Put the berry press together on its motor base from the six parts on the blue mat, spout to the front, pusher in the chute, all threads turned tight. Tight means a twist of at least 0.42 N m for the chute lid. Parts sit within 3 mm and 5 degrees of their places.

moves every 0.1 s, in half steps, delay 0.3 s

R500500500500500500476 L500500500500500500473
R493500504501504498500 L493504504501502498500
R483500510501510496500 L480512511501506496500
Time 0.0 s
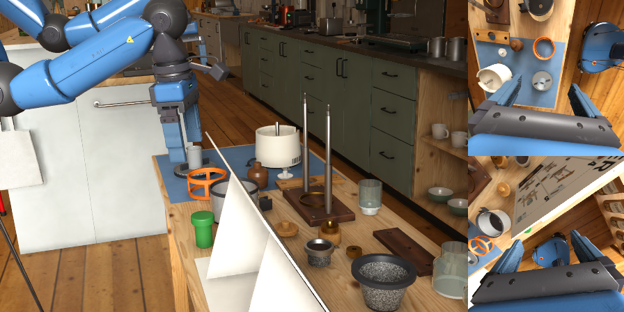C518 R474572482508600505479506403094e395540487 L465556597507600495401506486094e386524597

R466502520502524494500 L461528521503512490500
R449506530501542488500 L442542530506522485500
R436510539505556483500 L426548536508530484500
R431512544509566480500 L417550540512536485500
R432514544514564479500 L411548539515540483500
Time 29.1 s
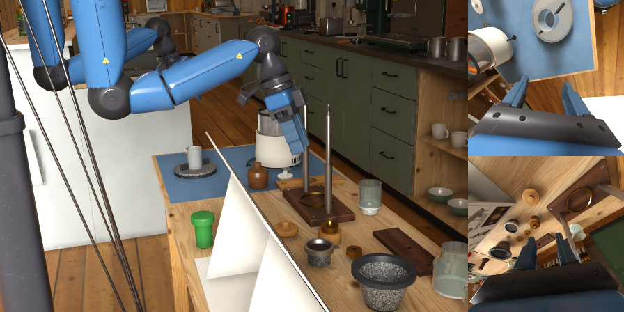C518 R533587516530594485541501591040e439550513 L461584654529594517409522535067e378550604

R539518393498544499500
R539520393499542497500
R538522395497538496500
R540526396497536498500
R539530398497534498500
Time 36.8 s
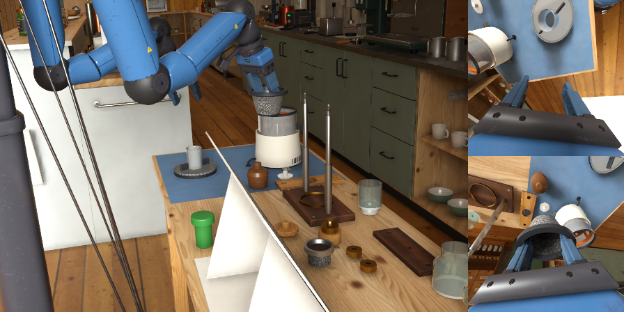C518 R520572604528593524434500575054e455545535 L461584654529594517409522535067e378550604

R528510602501484498500
R526510590503486499500
R517508569503490499500
R507506545501494498500
R502504522501496498500
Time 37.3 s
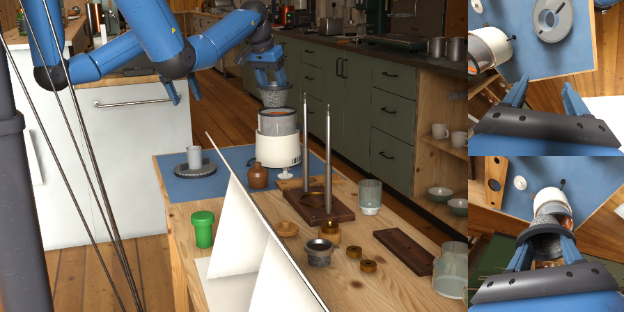C518 R527575633523593529421500562054e467533554 L461584654529594517409522535067e378550604

R501498507
R500498500
hold
hold
hold
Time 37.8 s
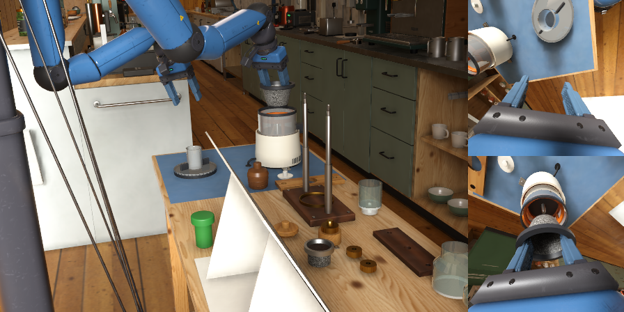C518 R528576641522592531418500558054e469530558 L461584654529594517409522535067e378550604

R500510500
R498522499
R498536499
R497544498
R498546499
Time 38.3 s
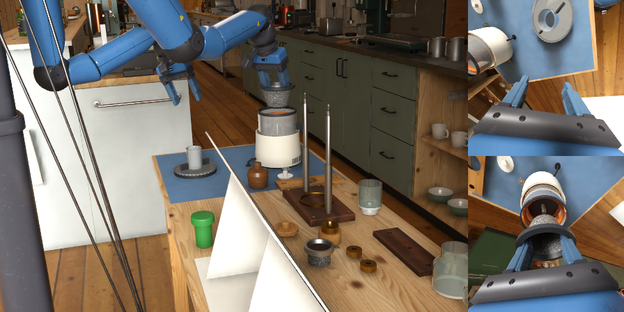C518 R529579641522592531418500558054e469530558 L461584654529594517409522535067e378550604

R498542499
R500538500
R498534499
R500530500
R500526500
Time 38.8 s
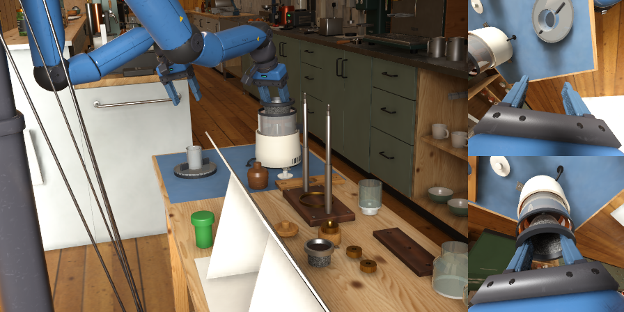C518 R528589641522592531418500558054e468530558 L461584654529594517409522535067e378550604

R500522500
R498518499
hold
hold
R500502500500500500490
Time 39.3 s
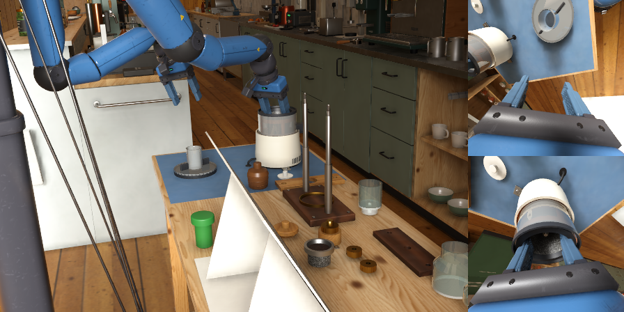C518 R528598641522592531418500558054e469529559 L461584654529594517409522535067e378550604

R500502500500500500490
R500502500500500500490
hold
R500502500500500500494
hold
hold
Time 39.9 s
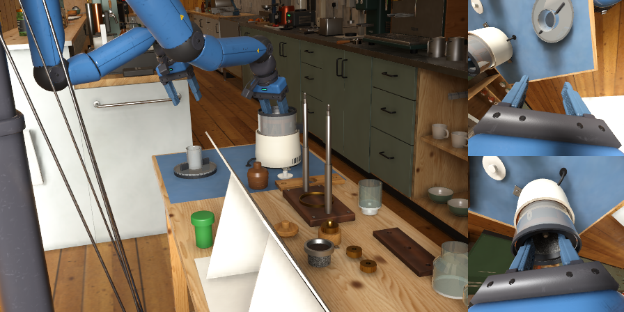C518 R528598641522592531418500558044e469529559 L461584654529594517409522535067e378550604

hold
hold
hold
R500484500
R499466497
R496450491
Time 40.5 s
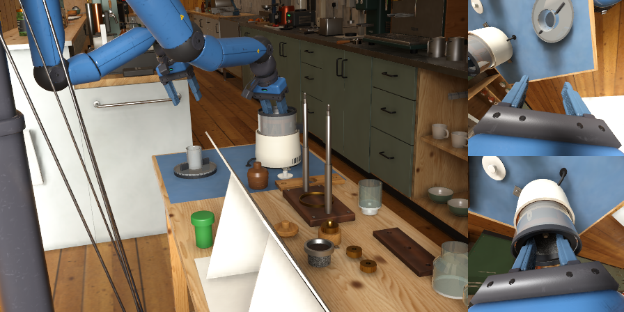C518 R528598641522592531418500558041e469529559 L461584654529594517409522535067e378550604

R490440476500502500500
R477454446500504500500
R466478417499504502500
R461498405499504502500
R460510402499506502500
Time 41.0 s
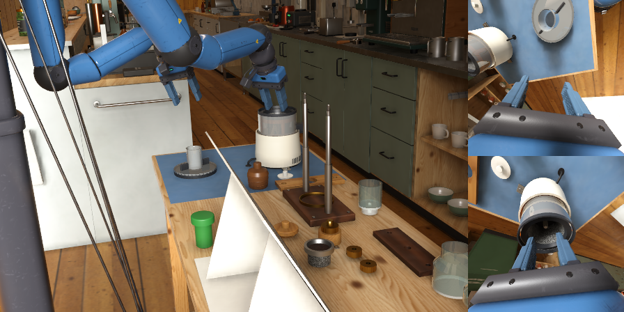C518 R527586638523592532419500559041e465535553 L461584654529594517409522535067e378550604

R461528405497508501500
R466542408497508501500
R471552413499508502500
R472556418499508502500
R476556425497508501500
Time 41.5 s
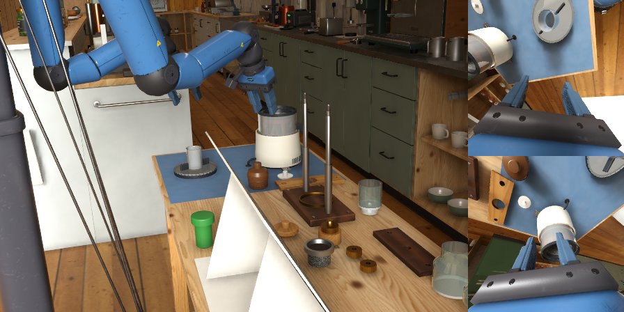C518 R516589612524593529422500563041e451546532 L461584653529594517409522535067e378550604

R480554434497506501500
R487542454500506500500
R492530473500504500500
R497516489
hold
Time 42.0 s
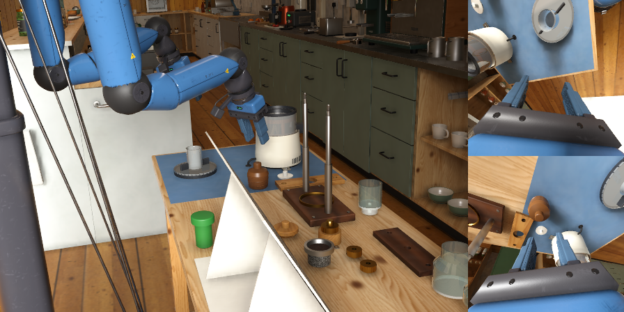C518 R510602593525593527426500568041e442549519 L461584654529594517409522535067e378550604

R500500500
hold
R500500500
R500510500
R499522502
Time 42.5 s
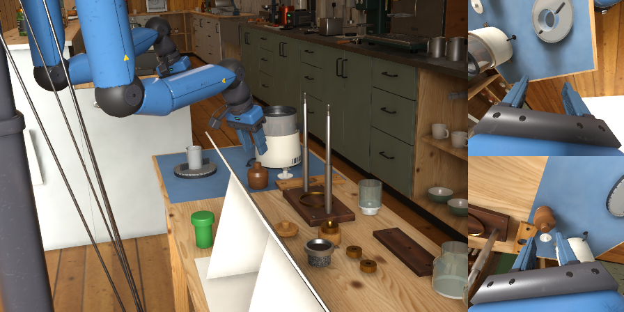C518 R509607590525593526427500569041e439550516 L461584654529594517409522535067e378550604

R501536503499500502500
R503542506
R504538505
R503528504
R502514501
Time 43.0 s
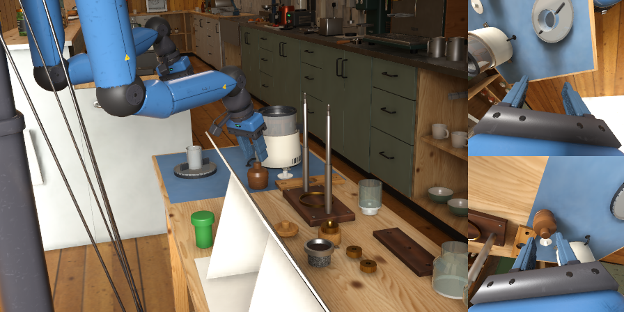C518 R510614590524593526428500569041e440550518 L461584654529594517409522535067e378550604

hold
hold
R498500499500500500477
hold
hold
R500498500
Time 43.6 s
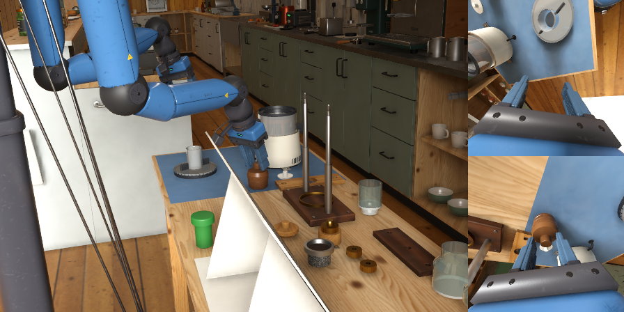C518 R510618591524593526427500569041e441549519 L461584654529594517409522535067e378550604

hold
hold
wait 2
R500484500500500500490
R500466500500500500490
R503442506500498500490
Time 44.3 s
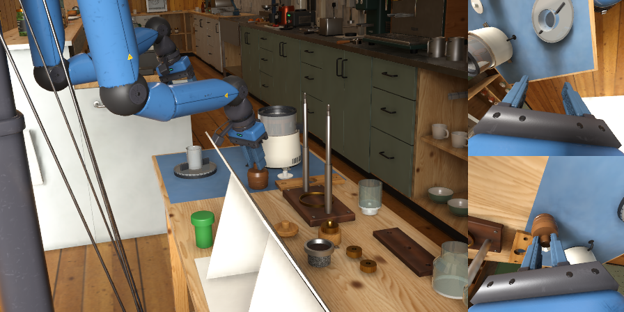C518 R510618591524593526427500569021e441550518 L461584654529594517409522535067e378550604

R506422515
R507408524500498500500
R509404533500496500500
R513404542500496500500
R517408548500496500500
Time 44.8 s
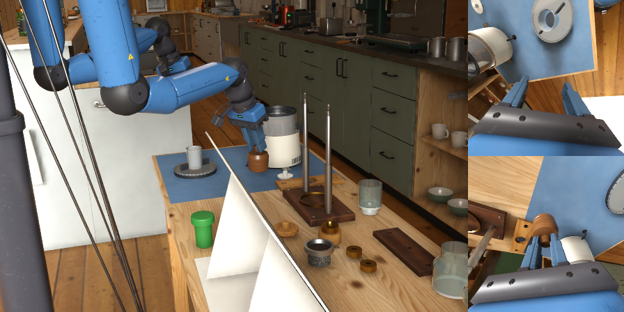C518 R511601594524594526427500568021e442549520 L461584654529594517409522535067e378550604

R519416556500494500500
R521424565500492500500
R524436575500492500500
R529452583500494500500
R534470592501494498500
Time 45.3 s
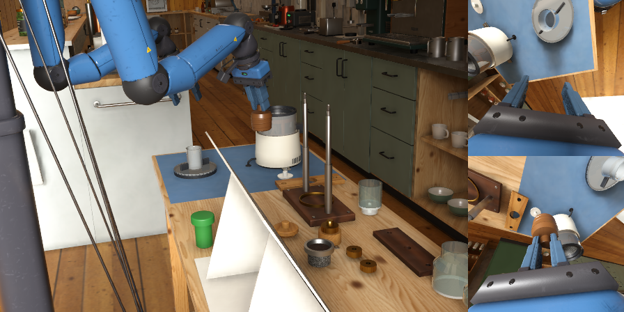C518 R516577608522594527423500564021e453546533 L461584654529594517409522535067e378550604

R534488595503494499500
R534502587502494501500
R529510576500494500500
R522512556
R515510536
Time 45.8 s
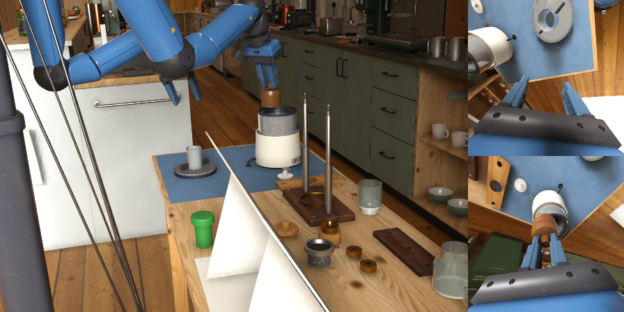C518 R525571632520594528419499559021e466534553 L461584654529594517409522535067e378550604

R507504516
hold
hold
hold
R500500500
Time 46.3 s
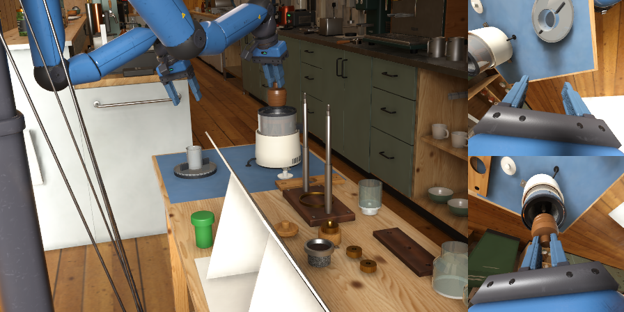C518 R528573641520594529419500558021e470528560 L461584654529594517409522535067e378550604

R500506500
R499514502
R497528501
R498538499502500501500
R498542499
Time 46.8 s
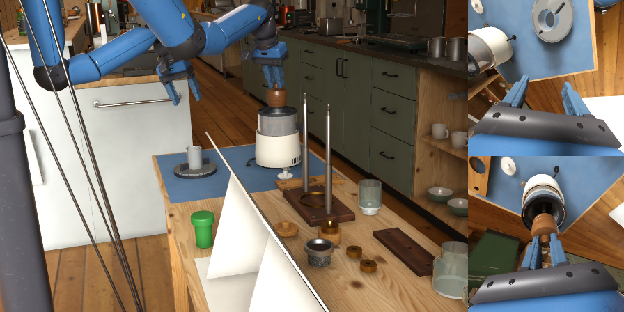C518 R528575641520594529419500558021e470528560 L461584654529594517409522535067e378550604

R498534499
R498530499
R498528499
R500528500
R500530500
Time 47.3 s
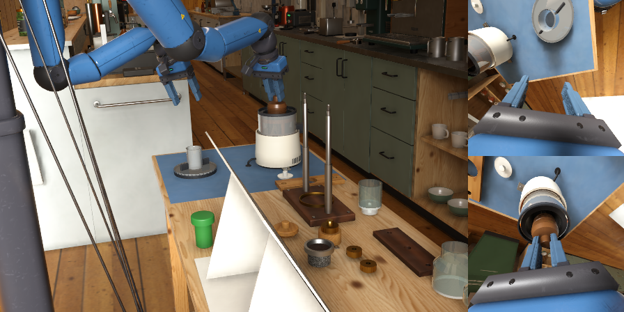C518 R528585641520594529419499558021e469529559 L461584654529594517409522535067e378550604

R500530500
R498526499
R498516499500500500514
hold
hold
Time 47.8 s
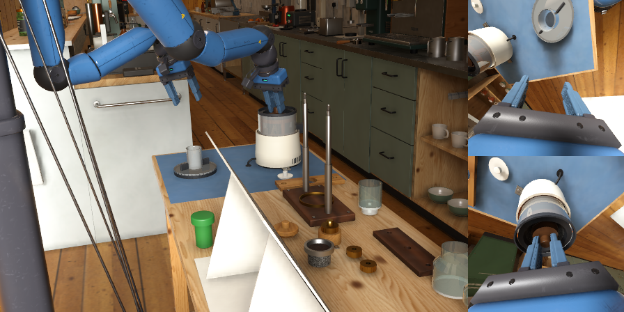C518 R528593641520594529419499558021e470529560 L461584654529594517409522535067e378550604

R501502498
hold
R500500500
hold
hold
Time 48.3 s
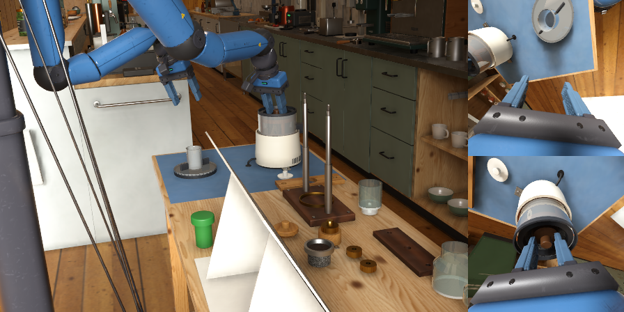C518 R528594641520594529419499558035e470529560 L461584654529594517409522535067e378550604

R500484500 L502506488499504502500
R499470497 L506514473497508505500
R492462482502508501500 L507526454493514512500
R485460462504520505535 L510536437492518518500
R477470435508538511500 L512548429489522524500
R470486414510554515500 L511558426487524527500
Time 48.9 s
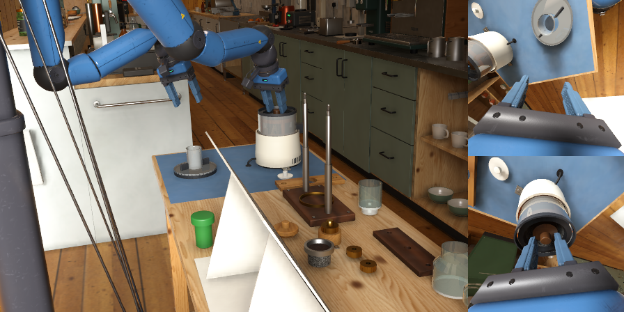C518 R528591641520594529419499558035e469529559 L462586651528595515409521537067e378550604

R467500406513566518500 L509562434490520526500
R466510408513572521500 L508558449493516521500
R467518411513574521500 L502546467494510515500
R468524414514574519500 L502530480497506510500
R469528416514576519500 L500514491
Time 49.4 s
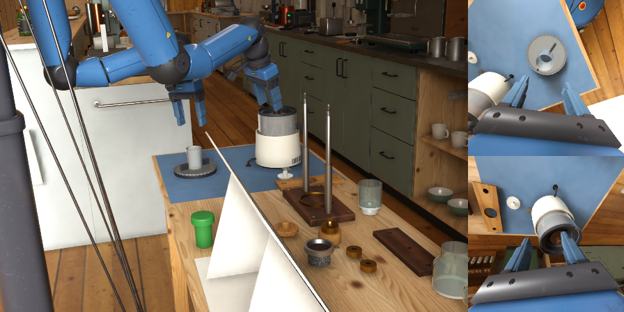C518 R520585620522593528455484588070e457543540 L465601631506600502416504554067e386550607

R469528416514574519500
R468528414515574518500
R468528414515572518500
R472524418513562514500
R475520429510552510500
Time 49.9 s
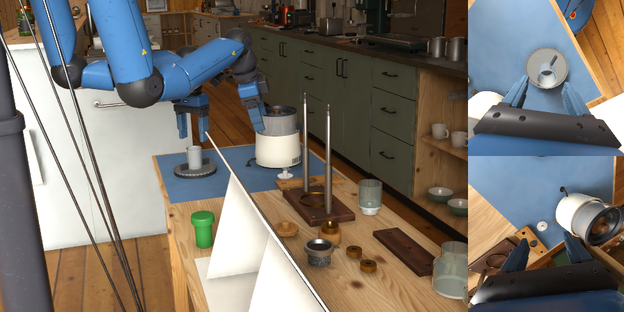C518 R512592597523594526526469591070e443549521 L465607628500600500418499557067e388549607

R483516449505536507500
R490510469503520504500
R494504485502508501500
hold
hold
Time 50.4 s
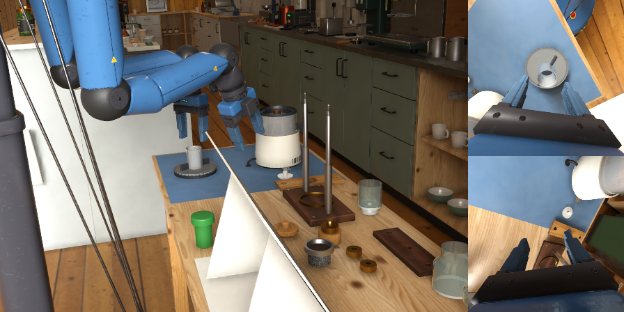C518 R505597578525594523568466565070e432550510 L465607628500600500418500557067e388549607

hold
hold
R500500500 L500510500
L499522502
L497536501
L497546501498502499500
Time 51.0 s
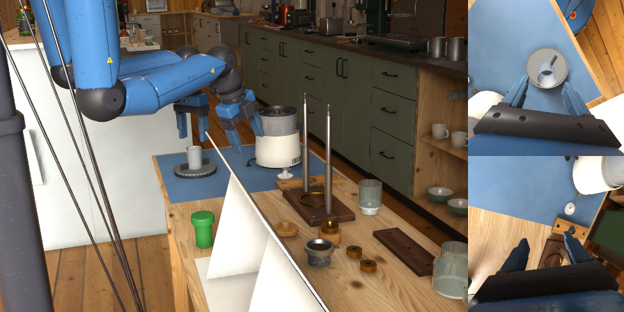C518 R505598577525594523569466564070e432550509 L465607628500600500418500557067e388549607

L497548501
L500542500
L500540500
L500540500
L498534499
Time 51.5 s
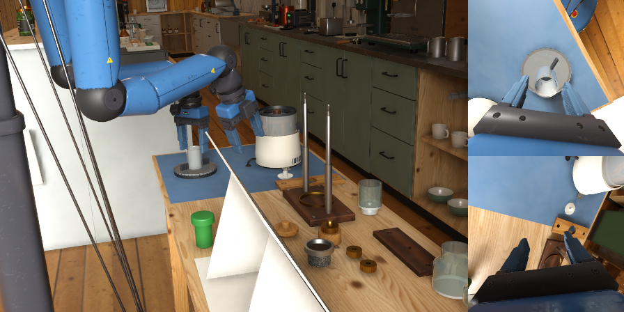C518 R505598577525594523569466564070e432550509 L465618628500600499419500558067e389549607

L498522499
L500512500
hold
hold
L500498500500500500477
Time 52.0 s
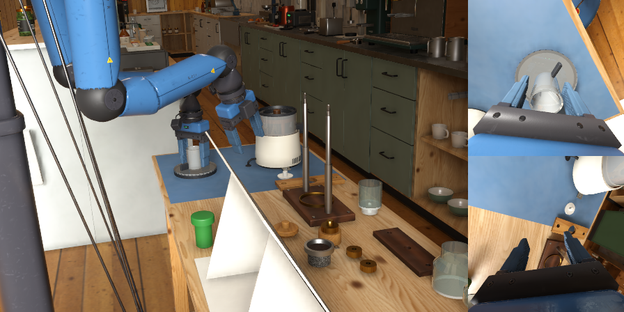C518 R505598577525594523569466564070e432550509 L465627628500600499419500558067e390549607

hold
hold
hold
hold
hold
hold
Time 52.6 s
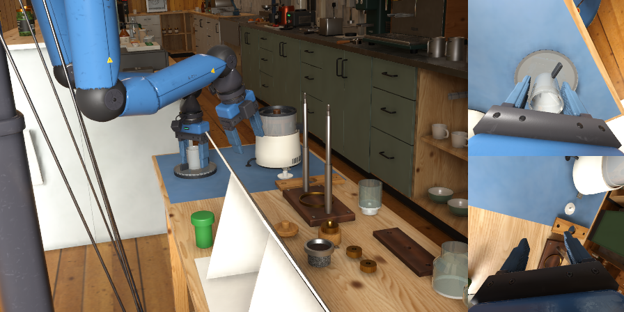C518 R505598577525594523569466564070e432550509 L465627628500600499419500558047e390549607

hold
L500484500500500500493
L502464501500496500500
L508438502501482498500
L514416503501466498504
L523404508500450500500
L533400511499436502500
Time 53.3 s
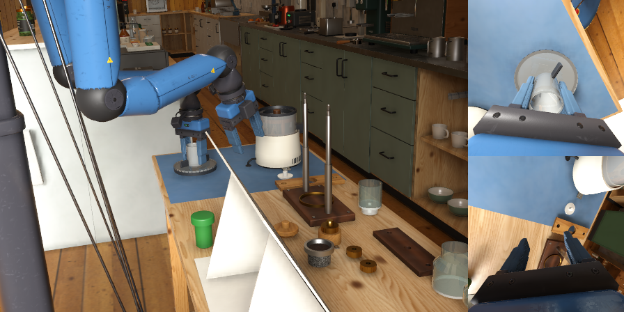C518 R505598577525594523569466564070e432550509 L465622628500600500417500555047e389549607

L546404516499426502500
L556410519500420500500
L565418523500416500500
L571430524500414500500
L582442525500416500500
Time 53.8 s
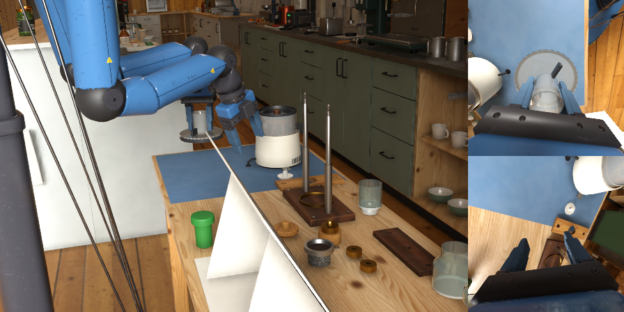C518 R505598577525594523569466564070e432550509 L472598631500600500400500510047e396548609

L590454527500416500500
L597468527500420500500
L601482524501426498500
L598494520501436498500
L587504516501448498500
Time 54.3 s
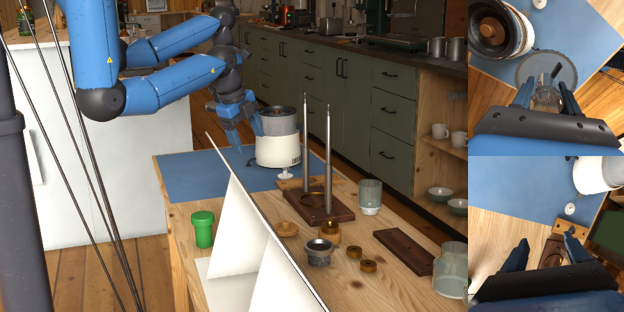C518 R505598577525594523569466564070e432550509 L496580638500600500429500430047e424537617

L563508510501466498500
L541506505499480497500
L520502502
L504500500501498498500
L498500499
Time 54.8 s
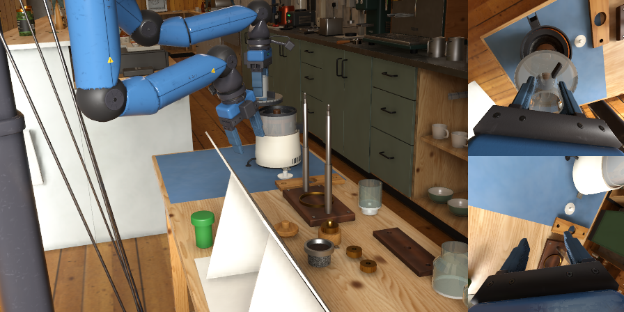C518 R505598577525594523569466564070e432550509 L519580643499600500470500405047e442523622

L498500499500500500500
L501500498
L511504497
L520510493
L528514491
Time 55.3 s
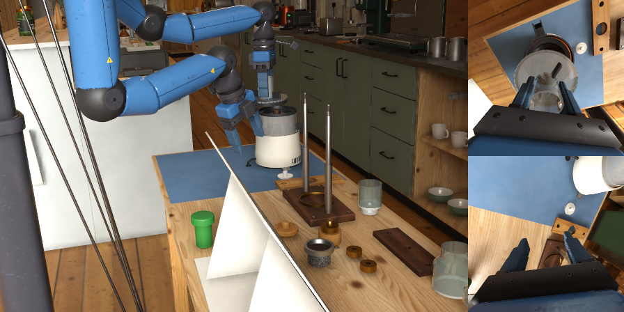C518 R505598577525594523569466564070e432550509 L520580643500600500472500404047e443522622

L533518491
L524518493
L514516496
L505514498
L501512498
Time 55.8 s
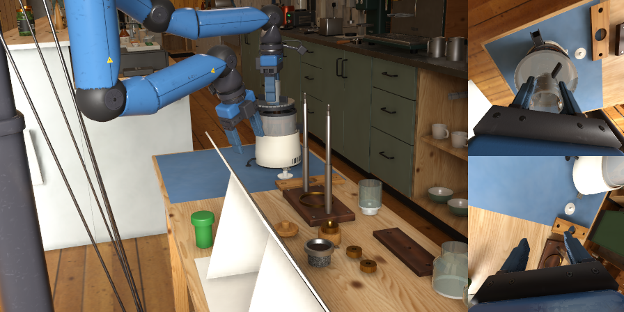C518 R505598577525594523569466564070e432550509 L527584641500600500472500404047e450514622

hold
hold
hold
L500502500499516502500
L500502500499538502500
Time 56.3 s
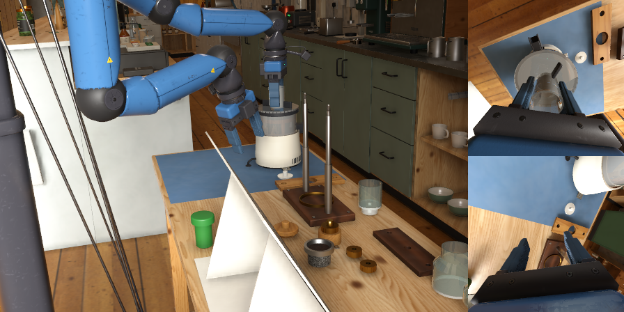C518 R505598577525594523569466564070e432550509 L528587641500600500472500404047e452512622

L498502499500564500500
L500504500500586500500
L500504500499598502500
L500504500500600500500
L498504499500602500500
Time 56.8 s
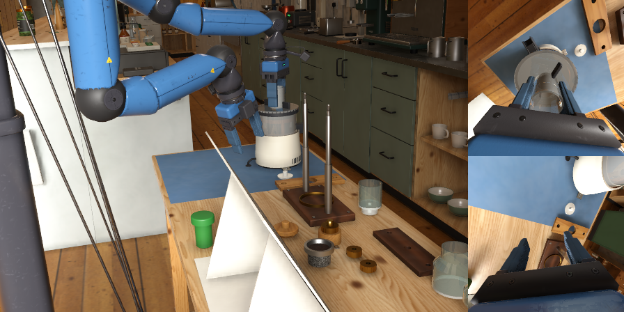C518 R505598577525594523569466564070e432550509 L528587641500600500440500420047e452512622

L498504499502602501500
L499504497502600501500
L500504500502602501500
L500504500500602500500
L498504499500602500500
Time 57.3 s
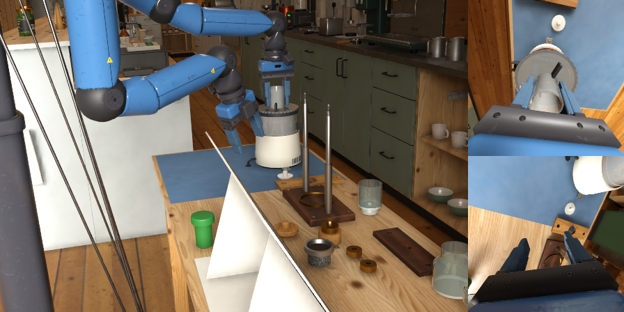C518 R505598577525594523569466564070e432550509 L528588641500600500400500492047e452511622

L498504499500602500500
L498504499500602500500
L498504499500600500500
L498504499501600498500
L498504499501600498500
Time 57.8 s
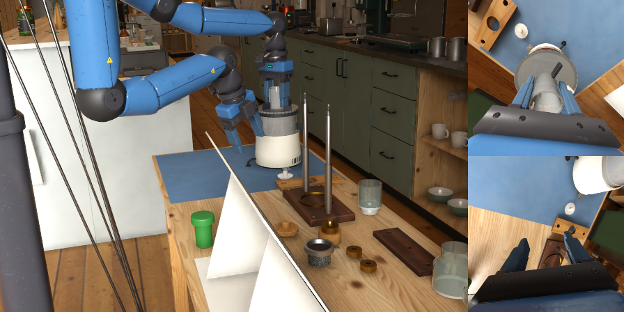C518 R505598577525594523569466564070e432550509 L528588641500600500436500577047e452511622

L500504500500596500500
L500504500500576500500
L501502498501552498500
L500502500500530500500
L500502500500514500500
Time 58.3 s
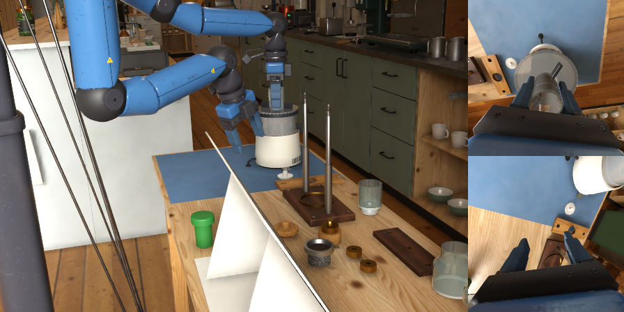C518 R505598577525594523569466564070e432550509 L528588641500600500529500596047e453510622

hold
L500502500500508500500
hold
hold
L500502500500498500500
L500502500500492500513
